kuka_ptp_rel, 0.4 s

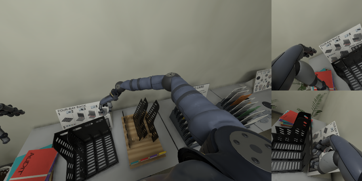R joints 79 26 -104 74 125 -39 -35, 553 -5 1094, -24 18 -95, 41 91 7, 20, tips 14 29 124, 24 65 126, 6 65 126, -10 40 66, -22 39 59. L joints 48 64 -22 127 64 -98 43, 469 311 1328, 0 0 -100, -100 0 0, 96, tips 15 12 123, 21 -106 124, 4 -106 125, -12 -107 122, -28 -104 102. Torso joints 938. Base. Head -26 43. Camera 124 -34 1655, 66 -32 -68, -43 -90 0

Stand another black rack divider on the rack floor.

R: PTP_REL {A1 -1.39, A2 5.33, A3 2.08, A4 3.46, A5 -1.01, A6 0.09, A7 -4.29}
R: GRIP(20.1)
L: PTP_REL {A1 -0.24, A2 0.32, A3 0.28, A4 0.21, A5 0.22, A6 0.15, A7 0.06}
SET_base({forward 0.0, left 0.0, turn_left 0.06})
